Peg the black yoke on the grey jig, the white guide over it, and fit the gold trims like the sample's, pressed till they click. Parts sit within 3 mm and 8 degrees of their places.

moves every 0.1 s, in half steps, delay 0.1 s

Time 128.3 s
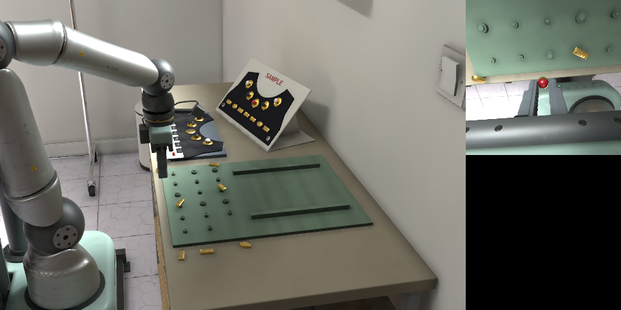C527 R461651534500600500519500402014e401560475

R513498620502500499500
R513502620
R512502618
R512502618
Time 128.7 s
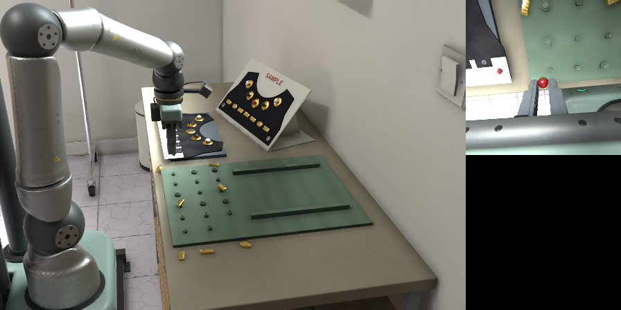C527 R464650560500600499519499402014e417559490

R512500618
R513502620
R512504618
R511508616
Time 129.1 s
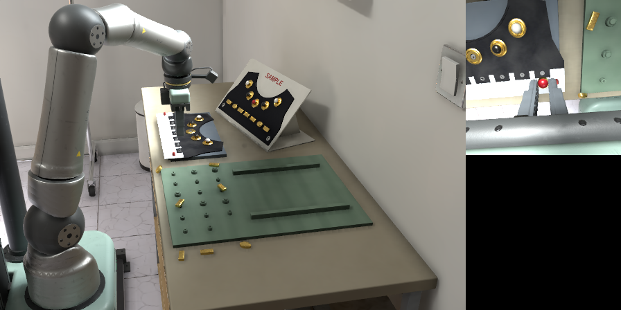C527 R467650590499600499519500402014e434566513

R511512612
R510520587
R507526557
R505518527
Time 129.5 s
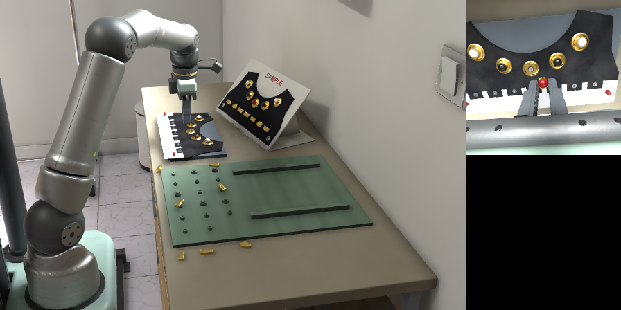C527 R468653610499600499519500402014e440574526

hold
R500500500
hold
R500502500
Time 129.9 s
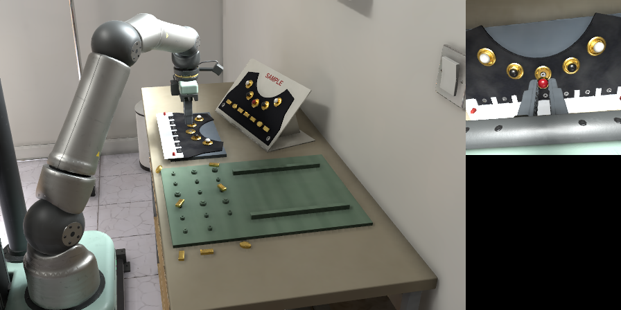C527 R469655613500600500519500402014e441576529

R500514500
R502528499
R502528499
R500520500
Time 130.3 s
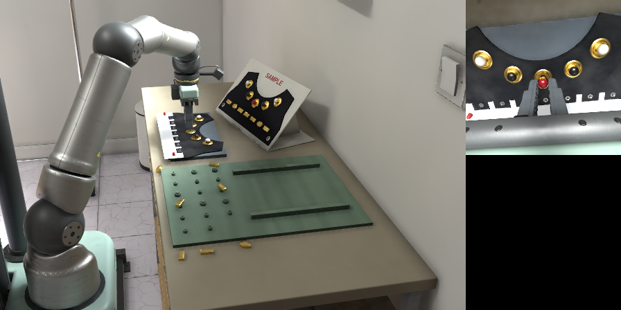C527 R469659613500600500519500402014e442577530

R500514500
R500514500
R500516500
R499522498
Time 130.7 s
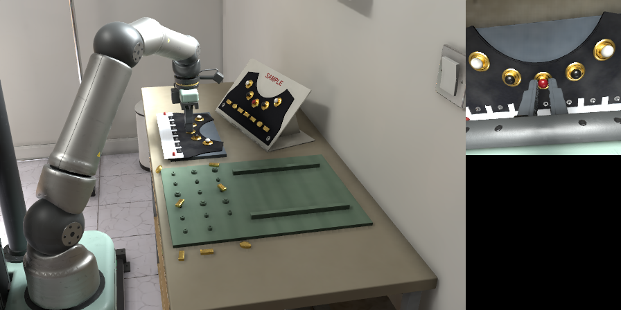C527 R469661613500600501519500402014e442577531

R499526498
R499530498
R499530498
R499526498
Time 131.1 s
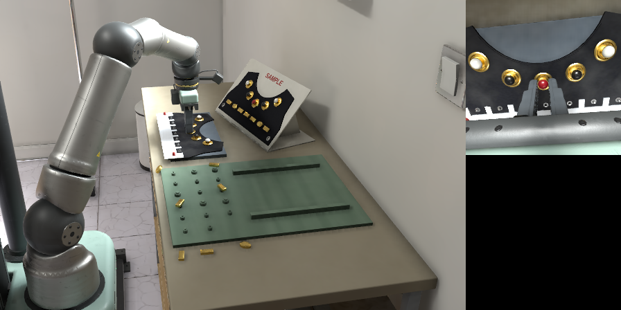C527 R469662613501600501519501402014e442577531

R499516498
R499506498
R499498498
R499492498
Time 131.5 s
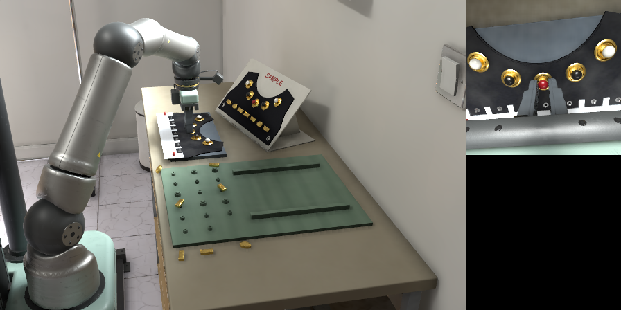C527 R469662613500600500519500402014e442577531

R500492500
hold
hold
R500504500
R500508500500500500510
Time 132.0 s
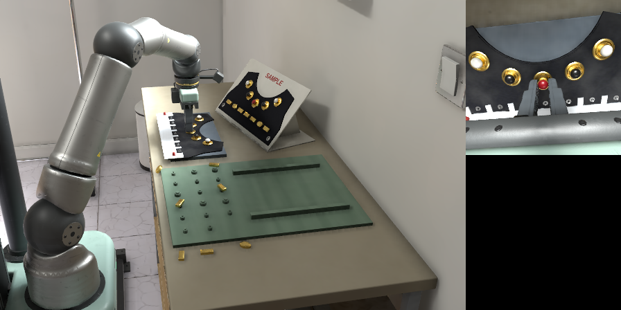C527 R469661613500600500519500402014e442577530

R500506500500500500507
R500502500
hold
R500498500
